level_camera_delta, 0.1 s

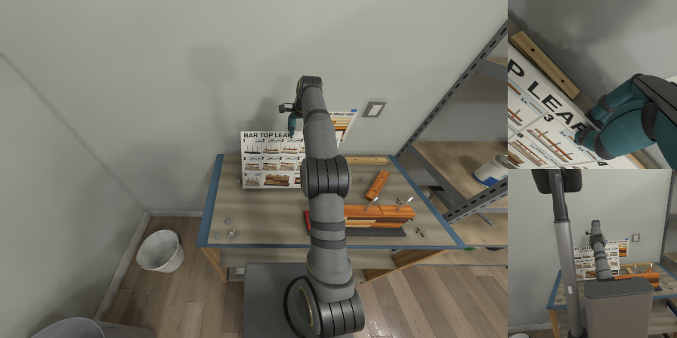R 155 416 583, -1 96 -27, 1 27 96, 0, tips 13 33 104, 17 42 104, 6 43 104. Base. Head 0 47. Camera 713, 0 73 68, 100 0 0

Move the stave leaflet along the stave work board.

R500473498499500499500t504525487i499483491m499492496 B500500500
